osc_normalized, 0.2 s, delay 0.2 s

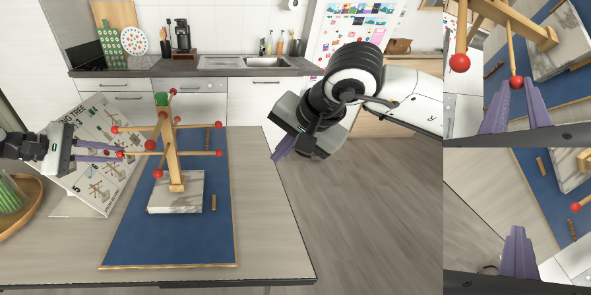R 538 -137 253, 46 12 -88, 54 75 38, 0. L 628 313 188, 52 -68 -52, -71 0 -70, 22. Base. Head 0 36. Camera 158 0 554, 81 0 -59, 0 -100 0

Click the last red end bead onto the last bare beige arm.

[0.185, 0.160, -0.134, -0.226, -0.190, 0.247, 1.00, 0.000, 0.000, 0.000, 0.000, 0.000, 0.000, 1.00, 0.000, 0.000, 0.000, 0.000, 0.000]
